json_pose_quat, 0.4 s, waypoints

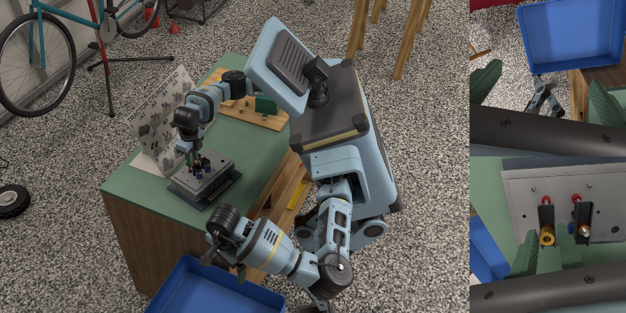R 542 -7 160, 0 0 -100, -47 -88 0, 25. L 374 511 258, 0 0 -100, 70 -72 0, 110. Base. Camera 277 1221 1399, 6 -71 -70, -100 -5 -4
{"right": {"position": [0.542, -0.007, 0.160], "rotation": [0.001, 0.970, -0.242, 0.001], "gripper": 0.025}, "left": {"position": [0.374, 0.511, 0.258], "rotation": [0.000, -0.926, -0.377, 0.001], "gripper": 0.110}, "base": [0.000, 0.000, 0.000]}

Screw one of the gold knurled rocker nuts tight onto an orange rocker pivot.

{"right": {"position": [0.542, -0.005, 0.161], "rotation": [0.000, 0.978, 0.206, 0.001]}, "left": {"position": [0.374, 0.512, 0.257]}}
